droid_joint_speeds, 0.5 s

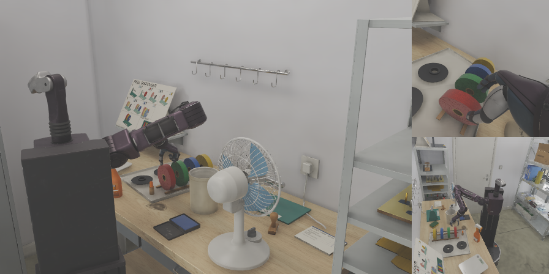R joints 31 117 -49 138 -127 70 -52, 314 -443 147, 22 5 -97, 21 -98 0, 50, tips 13 8 104, 20 70 106, 5 71 105, -8 34 56, -18 33 50. Torso joints 708. Base. Camera -1240 52 783, 87 -38 -31, -41 -91 -1

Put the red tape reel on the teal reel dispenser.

[-0.19, -0.05, 0.05, -0.03, -0.10, -0.01, 0.11, 0.50, 0.000, 0.010, 0.000, 0.000, -0.008, 0.000, 0.000, -0.009, 0.000, 0.000, 0.000, 0.000, 0.000, 0.000, 0.000, 0.000, 0.000, 0.000, 0.000]
